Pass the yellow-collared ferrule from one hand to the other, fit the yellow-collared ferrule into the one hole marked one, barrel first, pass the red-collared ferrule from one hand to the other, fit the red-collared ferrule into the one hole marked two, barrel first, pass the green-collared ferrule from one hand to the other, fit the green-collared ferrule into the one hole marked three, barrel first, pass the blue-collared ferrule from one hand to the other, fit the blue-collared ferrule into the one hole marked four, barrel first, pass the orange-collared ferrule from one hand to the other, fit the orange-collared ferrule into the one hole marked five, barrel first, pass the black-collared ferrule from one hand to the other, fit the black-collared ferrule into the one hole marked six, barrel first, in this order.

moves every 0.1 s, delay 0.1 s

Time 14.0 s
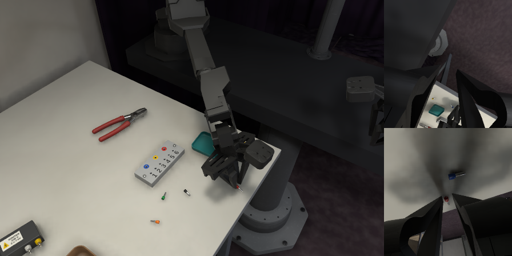C546 R529657354526594478570497571016 L602624366486596525476522405027

R470435488497504502511
R452460490501505504500
R439480491505507506500
R434488491505508506500
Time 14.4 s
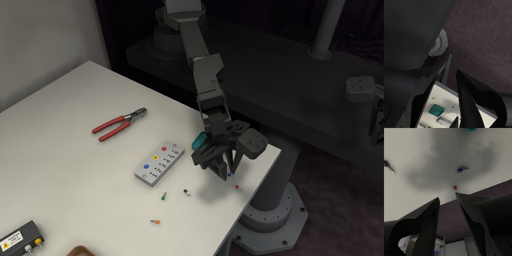C546 R518646352521596480573498569027 L602624366486596525476522405027

R439496492506508506500
R448497494504507506500
R462500495503505505500
R478507496
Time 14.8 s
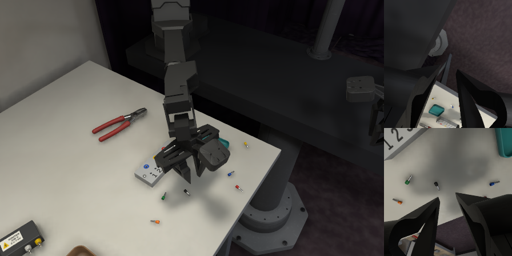C546 R500648351513598487578498562027 L602624366486596525476522405027

R491509496
hold
R501499496499499500500
hold
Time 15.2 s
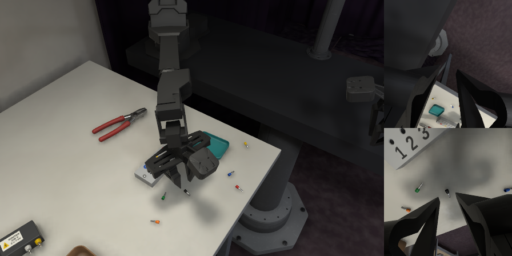C546 R497652351512599488579498561027 L602624366486596525476522405027

hold
hold
hold
hold
R502494495497500500490
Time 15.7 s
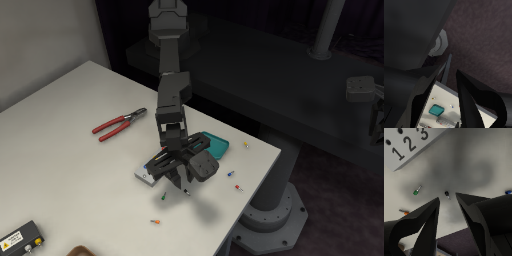C546 R497653351512599489579497562027 L602624366486596525476522405027

R502498494
R503502493
R503505494
R503502494
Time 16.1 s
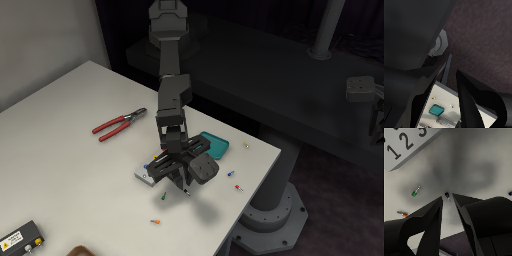C546 R497656351512599489579497561017 L602624366486596525476522405027

R502499495
R502497496
R502498497498500500500
R502497498
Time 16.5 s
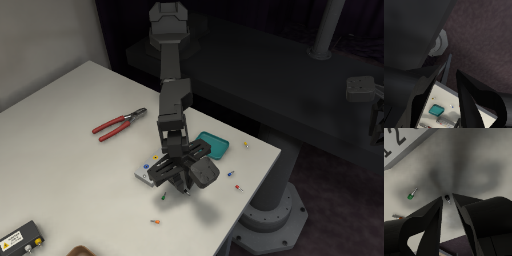C546 R498658350512599488579498561017 L602624366486596525476522405027

hold
R502496498499499500496
hold
hold
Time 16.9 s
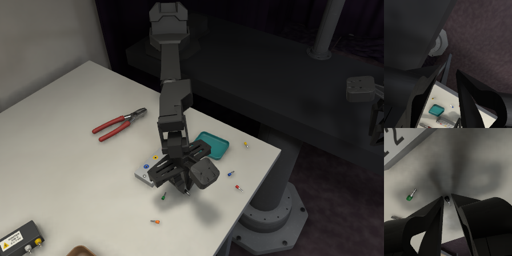C546 R498658350512599488579498562013 L602624366486596525476522405027

R502495498499500500500
R502495498499500500486
hold
hold
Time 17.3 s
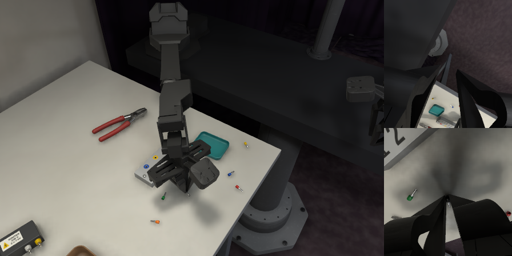C546 R497658350512599488579498562005 L602624366486596525476522405027

hold
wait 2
R502473496496500500500
R503452496494500500500
R510439501
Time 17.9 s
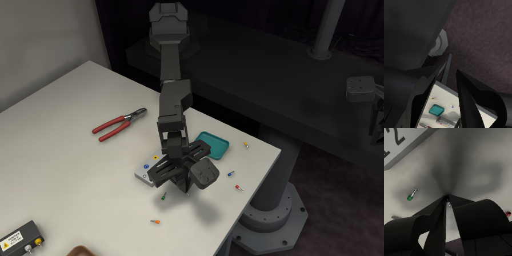C546 R497658351512599489579498562005 L602624366486596525476522405027

R519431508
R533442517495500499500
R546458525
R554470529496500499500
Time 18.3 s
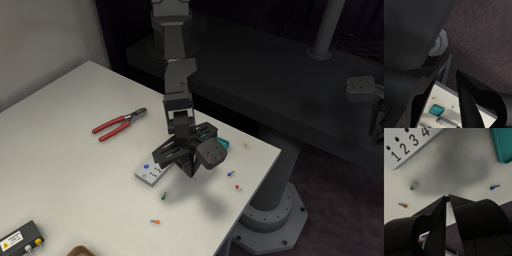C546 R504646356512599488580498561005 L602624366486596525476522405027

R558476530
R556479529
R553481528495500499500
R548487525
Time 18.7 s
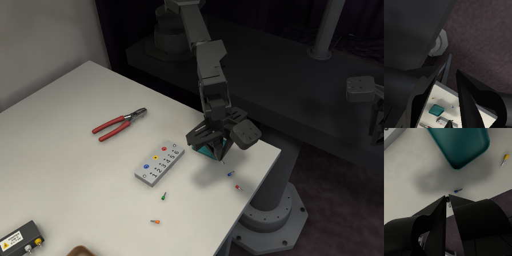C546 R522646367511599488580498560005 L602624366486596525476522405027

R542495521
R529511514497500499500
R516523508499500499500
R505523501
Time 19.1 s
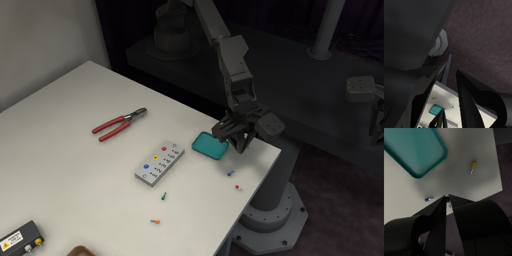C546 R534651374512598487579499561005 L602624366486596525476522405027

R500524500
R500513499
R500504498
hold
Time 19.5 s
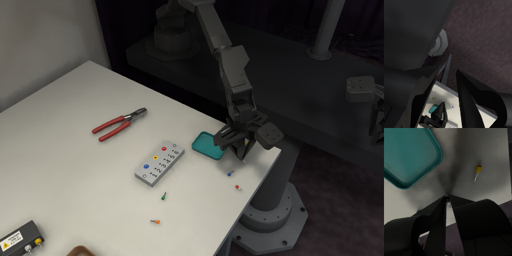C546 R533658375512599488580498560005 L602624366486596525476522405027

hold
hold
R500496498499500500511
hold
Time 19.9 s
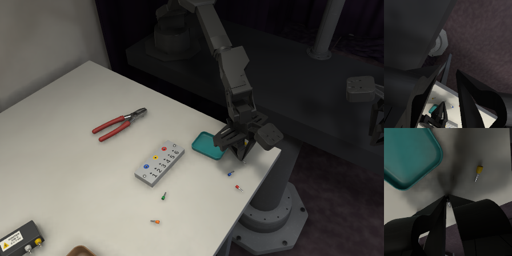C546 R533659375512599488580498560016 L602624366486596525476522405027

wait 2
R501492497
R503474495497500499500
R503455492494501498500
R496440486492504498500
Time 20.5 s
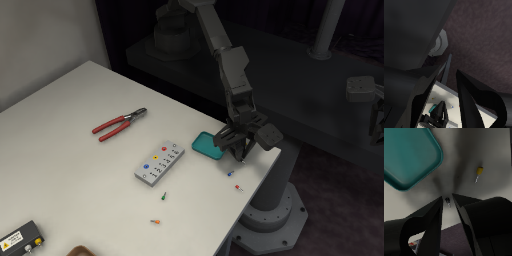C546 R533659375511599489580498560016 L602624366486596525476522405027

R486433478490508498526
R472449471490514500500
R460472467490518501500
R454484463489521501500
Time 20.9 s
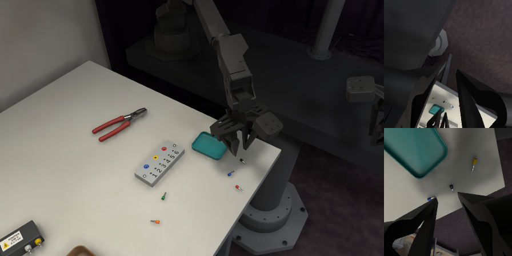C546 R529648371509598484585501552042 L602624366486596525476522405027

R454487460488521500500
R455489459488521499500
R455491460488520499500
R454490460487520499500
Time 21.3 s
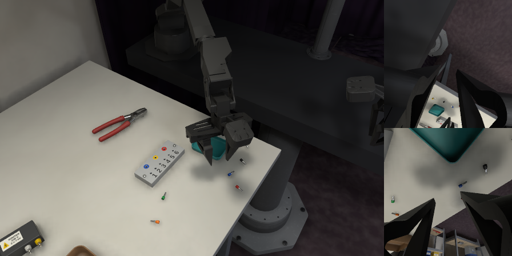C546 R514647360503596473595505530042 L602624366486596525476522405027

R454488460487520498500
R455489460487520498500
R456489460486520497500
R456490461486519497500
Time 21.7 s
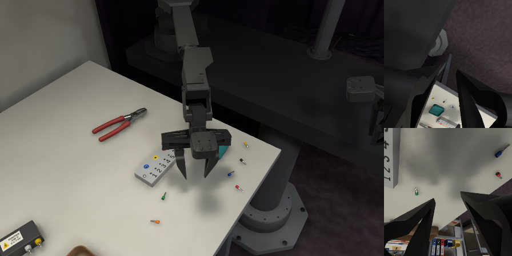C546 R499647349497592462600505506042 L602624366486596525476522405027

R456490462486518497500
R458492464487516497500
R462495467488514497500
R473500474490510498500
